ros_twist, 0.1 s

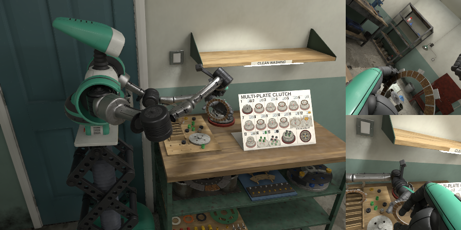R 491 -116 332, -25 38 -89, 57 80 18, 5, tips 15 33 124, 16 61 126, 6 43 74, -10 40 66, -21 40 59. L 555 -70 235, -56 -83 -3, -83 56 1, 96, tips 15 20 118, 21 -117 118, 4 -111 123, -13 -117 116, -28 -106 101. Base. Camera 143 -1204 801, 15 88 -44, 99 -17 0

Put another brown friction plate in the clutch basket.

right_twist: {linear: {x: -0.192, y: -0.056, z: -0.040}, angular: {x: 0.01, y: -0.03, z: 0.59}}
right_gripper: {position: 0.005}
right_thumb: {thumb_x: 0.000, thumb_y: 0.000, thumb_z: 0.000}
right_index: {index_x: 0.000, index_y: 0.000, index_z: 0.000}
right_middle: {middle_x: 0.000, middle_y: 0.000, middle_z: 0.000}
right_ring: {ring_x: 0.000, ring_y: 0.000, ring_z: 0.000}
right_little: {little_x: 0.000, little_y: 0.000, little_z: 0.000}
left_twist: {linear: {x: 0.065, y: 0.092, z: -0.051}, angular: {x: 0.29, y: -0.05, z: 0.00}}
left_gripper: {position: 0.096}
left_thumb: {thumb_x: 0.000, thumb_y: 0.000, thumb_z: 0.000}
left_index: {index_x: 0.000, index_y: 0.000, index_z: 0.000}
left_middle: {middle_x: 0.000, middle_y: 0.000, middle_z: 0.000}
left_ring: {ring_x: 0.000, ring_y: 0.000, ring_z: 0.000}
left_little: {little_x: 0.000, little_y: 0.000, little_z: 0.000}
cmd_vel: {linear: {x: 0.000, y: 0.000}, angular: {z: 0.00}}
